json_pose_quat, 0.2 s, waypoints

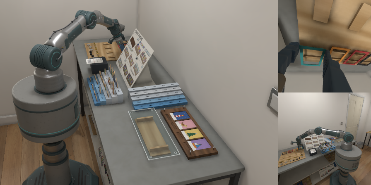R 494 706 47, 35 21 -91, -11 98 19, 71. Base. Camera 308 -1440 974, 13 84 -52, 99 -13 3
{"arm": {"position": [0.494, 0.706, 0.047], "rotation": [0.182, -0.035, 0.977, 0.103], "gripper": 0.071}, "base": [0.000, 0.000, 0.000]}

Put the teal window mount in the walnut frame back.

{"arm": {"position": [0.494, 0.706, 0.059], "rotation": [0.178, -0.040, 0.978, 0.100], "gripper": 0.069}, "base": [0.000, 0.000, 0.001]}
